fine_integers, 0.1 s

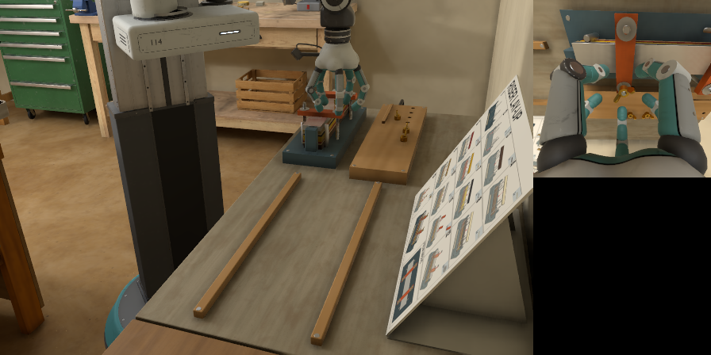R 357 322 92, 0 0 -100, 15 99 0, 70, tips 0 -43 146, 41 -13 146, 25 35 146, -25 35 146, -41 -13 146. Camera 1382 -328 491, -82 37 -44, 43 90 -5
35671,32192,9230,2373,31311,60,6981,0,-4293,14628,4109,-1310,14641,2512,3469,14647,-2525,3475,14636,-4068,-1317,14635

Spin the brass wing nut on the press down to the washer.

35703,32426,9335,2370,31309,60,6964,0,-4304,14626,4097,-1294,14644,2517,3523,14650,-2567,3502,14638,-4077,-1329,14628
